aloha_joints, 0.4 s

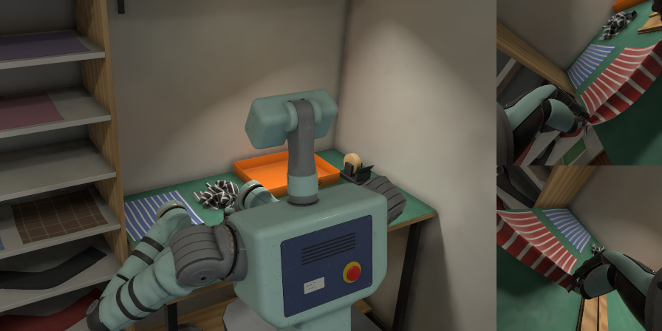R joints 41 13 -36 120 50 -137 99, 468 -42 96, 7 0 -100, 100 0 7, 0, tips 13 35 103, 17 46 104, 3 44 105. L joints 35 39 -29 131 59 -120 93, 468 167 96, 7 0 -100, -100 0 -7, 0, tips 10 -36 102, 18 -38 104, 7 -45 106. Torso joints 196. Base. Camera -784 619 1013, 78 -44 -44, -48 -87 2
[0.608, 0.684, -0.498, 2.283, 1.036, -2.099, 1.620, 0.00, 0.010, -0.036, 0.102, 0.018, -0.038, 0.104, 0.007, -0.045, 0.106, 0.718, 0.225, -0.631, 2.096, 0.868, -2.384, 1.728, 0.00, 0.013, 0.035, 0.103, 0.017, 0.046, 0.104, 0.003, 0.044, 0.105, 0.196, 0.000, 0.000, 0.000]

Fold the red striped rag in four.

[0.635, 0.682, -0.477, 2.295, 1.081, -2.148, 1.642, 0.00, 0.016, -0.057, 0.092, 0.015, -0.023, 0.096, 0.004, -0.032, 0.100, 0.733, 0.195, -0.598, 2.106, 0.888, -2.437, 1.725, 0.00, 0.014, 0.044, 0.099, 0.017, 0.039, 0.101, 0.004, 0.041, 0.103, 0.196, 0.000, 0.000, 0.000]
